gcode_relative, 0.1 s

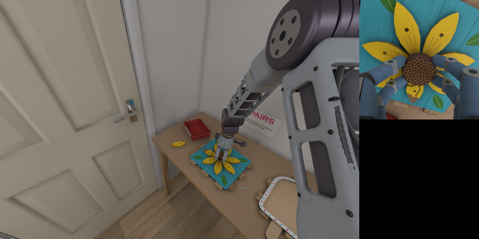R 782 114 46, 0 0 -100, -98 21 0, 39, tips 19 -28 146, 18 27 146, -18 28 146, -18 -28 146. Head 15 37. Camera 278 212 634, 77 21 -60, 26 -97 0

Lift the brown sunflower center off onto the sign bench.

G91 G1 X-0.1 Y-0.1 Z0.9 A0.0 B0.0 C0.0 S23.5
M100 (thumb) -0.2 5.3 -1.0
M100 (index) 0.0 -5.9 -1.1
M100 (middle) 0.0 -6.7 -1.1
M100 (ring) 0.0 5.6 -2.1
